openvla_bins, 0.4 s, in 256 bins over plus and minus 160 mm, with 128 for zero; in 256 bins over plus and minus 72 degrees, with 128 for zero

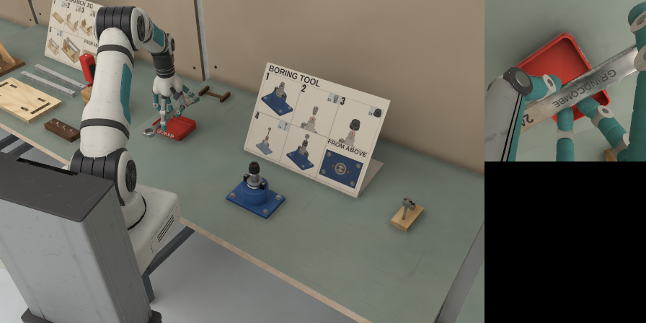R -240 -170 1695, 6 77 64, -86 -28 42, 24, tips 0 -20 147, 89 -29 145, 12 16 146, -12 16 146, -100 -33 140. Base. Camera 1864, -5 -76 -64

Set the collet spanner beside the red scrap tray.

113 122 155 129 131 131 15 128 128 128 128 128 128 128 128 128 128 128 128 128 128 128 128 128 128
